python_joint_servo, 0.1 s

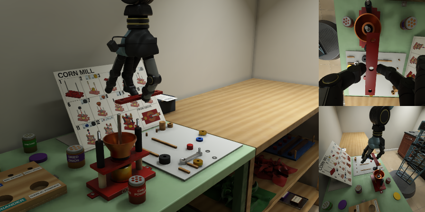R joints 21 46 7 107 -12 27 16, 676 -170 237, 0 0 -100, 93 -37 0, 20, tips 0 -24 175, 30 107 171, 0 19 178, -30 95 176. Torso joints 811. Camera 320 546 431, 37 -89 -28, -92 -38 -1
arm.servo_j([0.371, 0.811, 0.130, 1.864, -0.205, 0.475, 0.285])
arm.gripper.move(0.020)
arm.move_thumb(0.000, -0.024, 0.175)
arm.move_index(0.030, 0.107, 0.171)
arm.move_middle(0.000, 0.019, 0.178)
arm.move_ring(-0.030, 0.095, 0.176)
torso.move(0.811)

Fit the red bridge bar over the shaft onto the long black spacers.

arm.servo_j([0.284, 0.784, 0.127, 1.869, -0.184, 0.500, 0.351])
arm.gripper.move(0.005)
arm.move_thumb(0.000, -0.010, 0.170)
arm.move_index(0.030, 0.108, 0.170)
arm.move_middle(0.000, -0.001, 0.169)
